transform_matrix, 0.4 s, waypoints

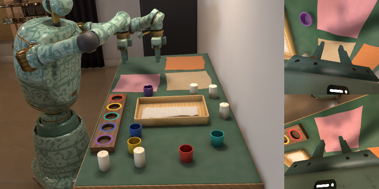R 472 62 951, -1 -1 -100, -18 98 0, 46. L 644 95 953, 0 0 -100, -17 99 0, 46. Base. Camera 1036 -1323 1467, -30 85 -44, 95 29 -8
right matrix: -0.983 -0.181 -0.008 0.472 -0.181 0.984 -0.006 0.062 0.009 -0.004 -1.000 0.951; gripper: 0.046
left matrix: -0.986 -0.165 0.003 0.644 -0.165 0.986 0.003 0.095 -0.003 0.002 -1.000 0.953; gripper: 0.046
base: 0.000 0.000 0.000

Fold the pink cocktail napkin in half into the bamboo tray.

right matrix: -0.983 -0.181 -0.008 0.463 -0.181 0.984 -0.006 0.069 0.009 -0.004 -1.000 0.934
left matrix: -0.986 -0.165 0.004 0.635 -0.165 0.986 0.003 0.101 -0.004 0.002 -1.000 0.936
